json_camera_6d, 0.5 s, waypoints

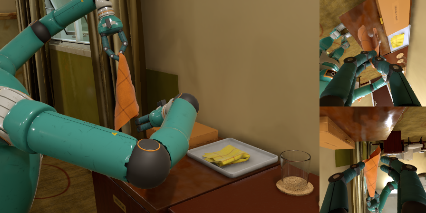R -35 55 1162, -44 23 87, -85 19 -48, 36, tips 0 -27 145, 12 26 146, -12 26 147. L -145 -178 1305, 29 96 -3, 96 -29 1, 0, tips 0 1 145, 12 1 145, -12 -5 147. Base. Camera 520, -7 -96 -26
{"right": {"position": [-0.035, 0.055, 1.162], "rotation": [0.282, 0.953, -0.115, -0.855, 0.195, -0.481], "gripper": 0.036, "thumb": [0.000, -0.027, 0.145], "index": [0.012, 0.026, 0.146], "middle": [-0.012, 0.026, 0.147]}, "left": {"position": [-0.145, -0.178, 1.305], "rotation": [0.003, 0.026, 1.000, 0.956, -0.293, 0.005], "gripper": 0.000, "thumb": [0.000, 0.001, 0.145], "index": [0.012, 0.001, 0.145], "middle": [-0.012, -0.005, 0.147]}, "base": [0.000, 0.000, 0.000]}

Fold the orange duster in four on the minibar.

{"right": {"position": [-0.034, 0.055, 1.162], "rotation": [0.282, 0.953, -0.115, -0.855, 0.195, -0.481], "gripper": 0.036, "thumb": [0.000, -0.027, 0.145], "index": [0.012, 0.026, 0.146], "middle": [-0.012, 0.026, 0.147]}, "left": {"position": [-0.148, -0.179, 1.308], "rotation": [0.243, -0.094, 0.965, 0.930, -0.261, -0.260], "gripper": 0.000, "thumb": [0.000, -0.028, 0.124], "index": [0.012, 0.019, 0.133], "middle": [-0.012, 0.020, 0.132]}, "base": [0.000, 0.000, 0.000]}
